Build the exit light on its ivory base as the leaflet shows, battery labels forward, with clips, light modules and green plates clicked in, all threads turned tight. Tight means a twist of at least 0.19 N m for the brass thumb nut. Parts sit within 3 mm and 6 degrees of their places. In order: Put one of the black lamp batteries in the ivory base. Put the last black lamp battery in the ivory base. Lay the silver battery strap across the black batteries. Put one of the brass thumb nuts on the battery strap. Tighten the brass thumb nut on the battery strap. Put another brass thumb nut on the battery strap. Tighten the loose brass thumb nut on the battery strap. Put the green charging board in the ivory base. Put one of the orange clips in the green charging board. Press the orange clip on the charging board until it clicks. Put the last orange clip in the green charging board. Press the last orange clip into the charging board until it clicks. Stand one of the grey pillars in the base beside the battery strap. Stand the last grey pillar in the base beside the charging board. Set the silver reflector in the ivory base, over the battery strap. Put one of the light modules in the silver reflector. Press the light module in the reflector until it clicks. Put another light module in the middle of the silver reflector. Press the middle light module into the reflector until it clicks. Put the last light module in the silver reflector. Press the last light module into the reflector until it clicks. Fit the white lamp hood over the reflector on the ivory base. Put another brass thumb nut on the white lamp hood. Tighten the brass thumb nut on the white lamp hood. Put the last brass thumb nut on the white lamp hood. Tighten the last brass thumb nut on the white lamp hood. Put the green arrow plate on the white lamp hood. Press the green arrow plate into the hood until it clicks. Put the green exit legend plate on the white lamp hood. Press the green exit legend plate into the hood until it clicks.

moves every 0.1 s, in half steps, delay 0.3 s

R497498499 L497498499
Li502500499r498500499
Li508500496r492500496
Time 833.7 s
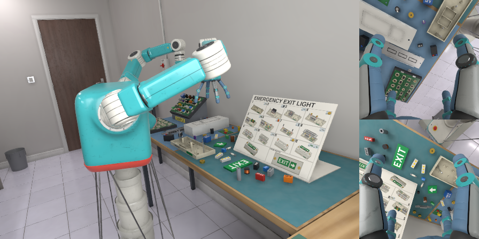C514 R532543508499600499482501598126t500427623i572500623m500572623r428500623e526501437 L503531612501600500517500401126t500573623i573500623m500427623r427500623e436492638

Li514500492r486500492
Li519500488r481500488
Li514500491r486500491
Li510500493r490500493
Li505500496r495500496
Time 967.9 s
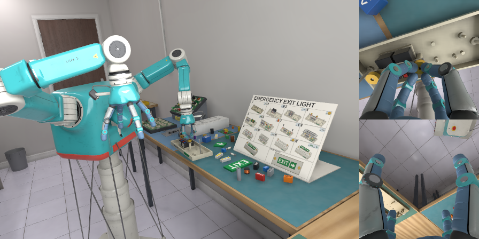C514 R462541412500600500583500556126t500427623i572500623m500572623r428500623e395505389 L504600558500600500584500446012t500513623i512500623m500488623r487500623e501497612

L498498501499380498500
L498500501501382497500
L497500499500386500500
L499500498500414500500
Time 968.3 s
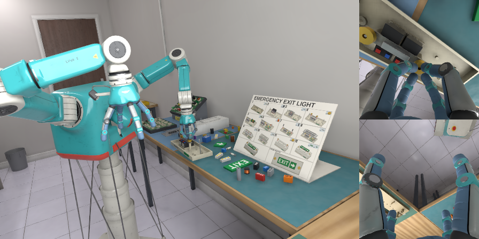C514 R462542412500600500583500556126t500427623i572500623m500572623r428500623e395505389 L504600558500600500591500542012t500513623i512500623m500488623r487500623e501497611

L501500502500448500500
L498500501500466500500
L498500501500470500500e499496489
L498500501500472500500
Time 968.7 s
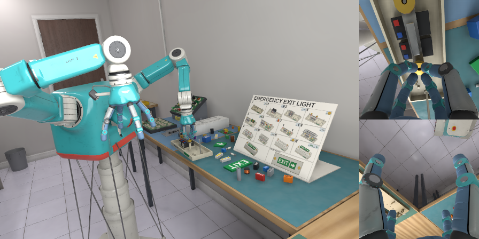C514 R462542412500600500583500556126t500427623i572500623m500572623r428500623e395505389 L504600558500600500548500588012t500513623i512500623m500488623r487500623e501496610

L500500500500472500500
L495502498501472502500e494476465
L495502498501478502500e475436408
L498502501500526500500
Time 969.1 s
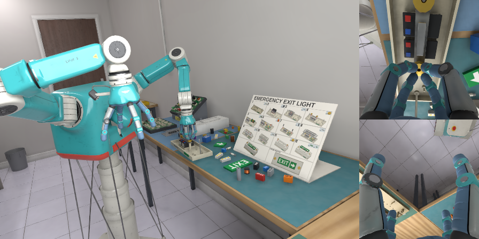C514 R462542412500600500583500556126t500427623i572500623m500572623r428500623e395505389 L504601558500600500530500595012t500513623i512500623m500488623r487500623e500496609

L499504503499584498500e509518518
L498506505498614501500e527564574
L500506504500620500500m500499501e525570573
L500504504502620499500i501500501
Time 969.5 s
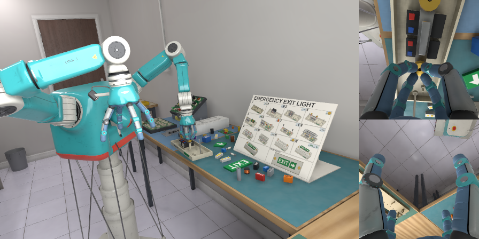C514 R462542411500600500583500556126t500427623i572500623m500572623r428500623e395505389 L504601557500600500536500593011t500513623i512500623m500488623r488500623e498488598

L500504504500620500500m500499501r499500501
L500506504500620500500m500498501
L501506502500620500500e504510500
L501506502500620500500
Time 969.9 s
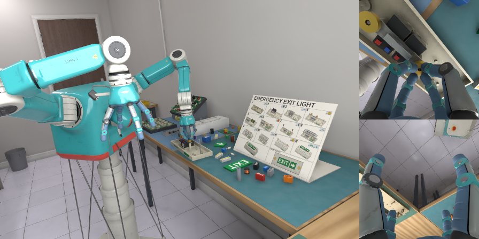C514 R462542412500600500583500556126t500427623i572500623m500572623r428500623e395505389 L503601557500600500595500531012t500513623i512500623m500488623r488500623e501498611

L501506502500620500500i501500501r498500501
L501506502500620500500e504510503
L501506502500622500500
L500506500500622500500
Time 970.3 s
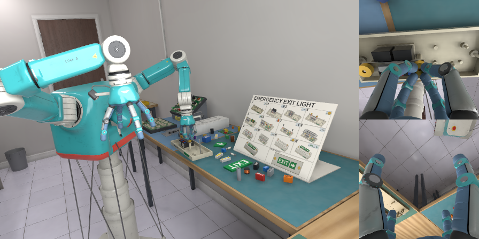C514 R462542412500600500583500556126t500427623i572500623m500572623r428500623e395504389 L503601557500600500584500446012t500513623i512500623m500488623r488500623e502500613

L500506500500620500500i502500501m500497501r497500501e504508503
L498506501499620503500r497500502
L498506501499620503500e502506499
L498506501498622501500i502500502m500497502
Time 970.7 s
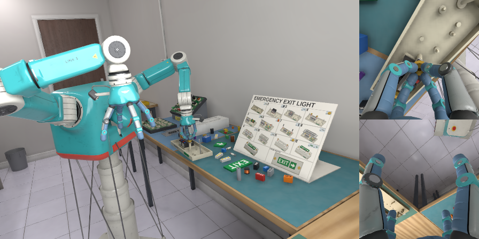C514 R462542412500600500583500556126t500427623i572500623m500572623r428500623e395505389 L504601558500600500511500401012t500513623i512500623m500488623r488500623e502502614

L497506499500622500500
L497506499501622502500r496500502e505508496
L496506502501620502500
L496506502501620502500
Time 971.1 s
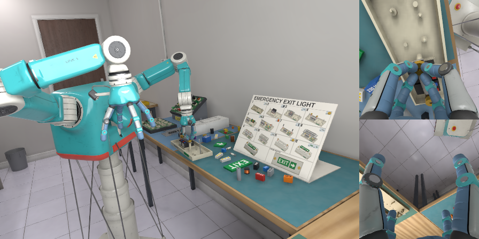C514 R462542412500600500583500556126t500427623i572500623m500572623r428500623e395505389 L504601558501600500422500437012t500513623i512500623m500488623r488500623e502503615

L496506502501620502500i503500502e504510498
L496506502501620502500
L495506504501622502500r496500502e503508501
L495506504501620502500i504500502
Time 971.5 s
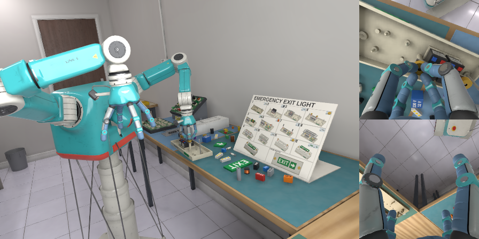C514 R462542412500600500583500556126t500427623i572500623m500572623r428500623e395505389 L504601557501600500400501510012t500513623i512500623m500488623r488500623e502503615

L497506504501616502500r496500502
L497506504501578502500m500496502e503508501
Li505500502
Lm500498501
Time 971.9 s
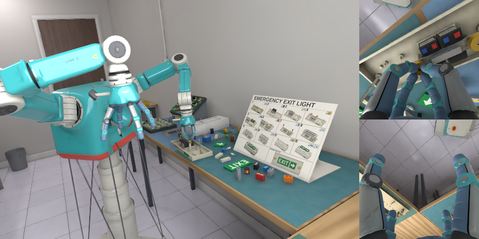C514 R462542412500600500583500556126t500427623i572500623m500572623r428500623e395504389 L504601557501600500445501583012t500513623i511500623m500488623r488500623e502504616

Lm500502499
L498506505500496500500r495500502
L498498505500458500500i506500502
L497488504503410501500m500501499e496488497
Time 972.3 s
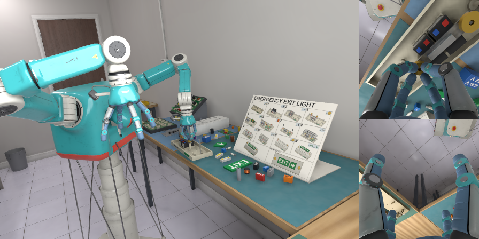C514 R462542412500600500583500556126t500427623i572500623m500572623r428500623e395505389 L504601557500600500465501594015t500513623i512500623m500485625r488500623e502504616

L496488502503386501500i505500501r497500501e497488495
L498494501500382500500i499500499r502500499e497490495
L498498501499382498500i496500499r503500499
L500498500501382497500i496500499r503500499
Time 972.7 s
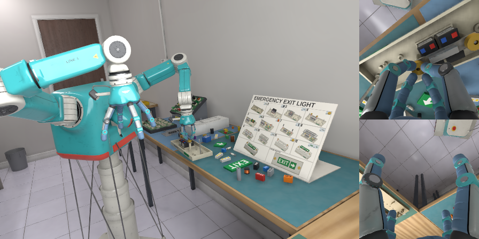C514 R462542412500600500583500556126t500427623i572500623m500572623r428500623e395505389 L504600558500600500421500562013t500513623i517500625m500487623r484500625e502503616

L500498500502380499500r502500499e500496496
L498498501500382500500
L498496501499380498500e498492496
L498496501499382498500
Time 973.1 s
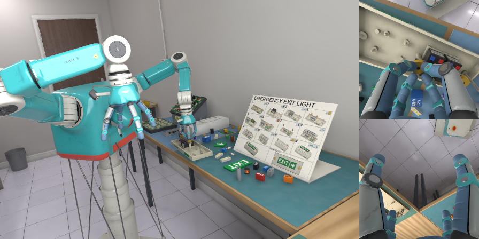C514 R462542412500600500583500556126t500427623i572500623m500572623r428500623e395505389 L504600558500600500403500478013t500513623i513500624m500487623r487500624e502502615

L499498498500382500500e500494496
L498500501500380500500
L498498501502382499500e499492494
L498496501502382499500
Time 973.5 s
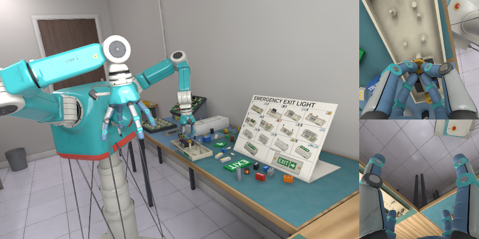C514 R462542412500600500583500556126t500427623i572500623m500572623r428500623e395505389 L503600558500600500447500415013t500513623i513500624m500487623r487500623e501501614

L500496500500382500500e497490490
L500498500499382498500
L500498500501382497500
L498498501500382500500e498492492
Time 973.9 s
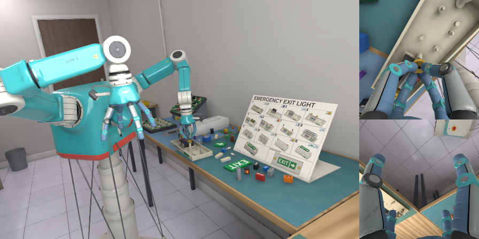C514 R462542412500600500583500556126t500427623i572500623m500572623r428500623e395505389 L503600558500600500533500405013t500513623i513500624m500487623r487500623e501499613

L498498501500380500500
L498498501502382499500
L498498501502382499500
L500496500500382500500e501506506
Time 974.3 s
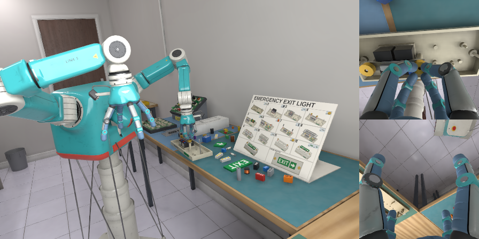C514 R462542412500600500583500556126t500427623i572500623m500572623r428500623e395504389 L504600558500600500594500466013t500513623i513500624m500487623r487500623e501497611

L500498500499380498500
L498500501500384500500
L497500499500414500500
L498500501500448500500
